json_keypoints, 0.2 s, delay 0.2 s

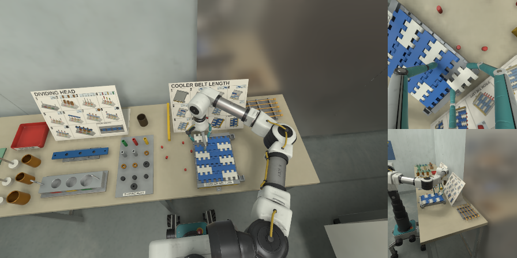R 520 -101 47, -14 -7 -99, 98 16 -15, 86, tips 0 -51 200, 42 25 199, -42 25 199. Base. Head -6 60. Camera 69 -13 994, 49 -5 -87, -10 -99 0
{"arm": {"points": [536.9, -92.5, 165.1, 468.3, -109.1, 54.4, 572.2, -92.4, 38.7], "thumb": [0.0, -51.4, 199.6], "index": [41.7, 24.7, 199.4], "middle": [-41.8, 25.4, 199.3]}, "base": [0.0, 0.0, 0.000], "head": [-0.100, 1.050]}

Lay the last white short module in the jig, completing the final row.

{"arm": {"points": [536.1, -92.5, 164.5, 472.7, -108.1, 53.1, 566.1, -93.2, 38.9], "thumb": [0.0, -55.7, 199.2], "index": [32.6, 27.6, 198.1], "middle": [-34.4, 27.7, 198.2]}, "base": [0.0, -0.1, 0.000]}
